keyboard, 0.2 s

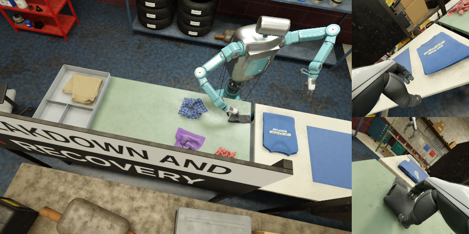R 560 1529 824, 25 96 -7, 93 -26 -27, 53, tips 15 13 125, 21 81 125, 4 81 125. L 1125 1362 971, 0 100 0, -13 0 99, 44, tips 15 -18 124, 21 -76 125, 4 -76 126. Base. Camera 1585, 4 89 46, 100 -5 0

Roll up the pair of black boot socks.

R> a2 f8 w2 l1
